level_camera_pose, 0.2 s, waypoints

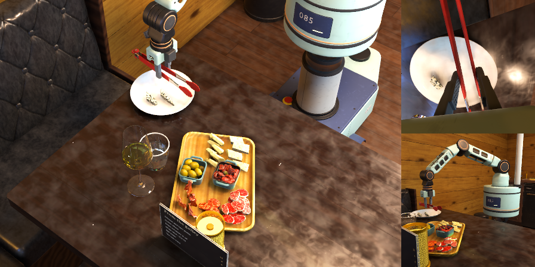R -119 1437 1452, 0 100 0, 68 0 73, 28. Camera 1475, 0 76 65, 100 0 0
R470859613500600500568500573028

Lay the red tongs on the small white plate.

R471864613500600500568500573027
